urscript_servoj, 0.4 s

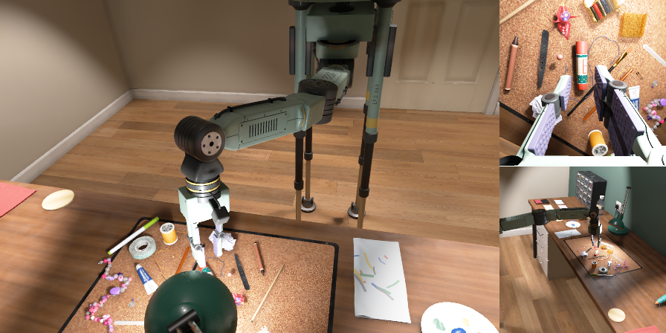R joints -2 99 82 34 -84 -92 102, 943 -192 90, 18 -3 -98, 71 -69 15, 30. Torso joints 541. Camera 1369 67 636, -77 -27 -58, -27 96 -8
servoj([-0.0314, 1.7250, 1.4381, 0.5966, -1.4703, -1.6017, 1.7741])
rq_move(192)
set_torso([0.541])

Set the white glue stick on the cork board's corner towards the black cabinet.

servoj([0.0659, 1.6641, 1.4610, 0.4357, -1.4172, -1.5682, 1.8316])
